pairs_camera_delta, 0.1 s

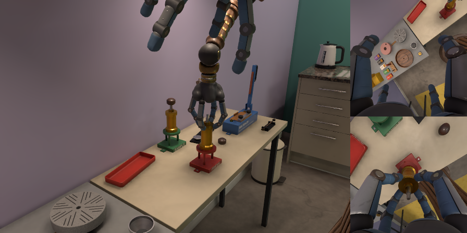R 132 30 1124, 1 93 36, 87 17 -47, 49, tips 0 -34 178, 33 0 177, 0 34 177, -35 0 177. L 29 -154 514, -35 76 55, 53 -32 78, 195, tips 0 110 179, 110 0 179, 0 -110 179, -110 0 179. Base. Camera 627, -1 -93 -36

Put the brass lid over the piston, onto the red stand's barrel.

R: position x=+0 y=+4 z=+2 grip=-15 thumb thumb_x=+0 thumb_y=+21 thumb_z=-10 index index_x=-28 index_y=+0 index_z=-15 middle middle_x=-1 middle_y=-30 middle_z=-16 ring ring_x=+30 ring_y=-1 ring_z=-16 | L: position x=+0 y=+0 z=+0 ring ring_x=+0 ring_y=+0 ring_z=+0 | base forward=+0 left=+0 turn_left=+0.0
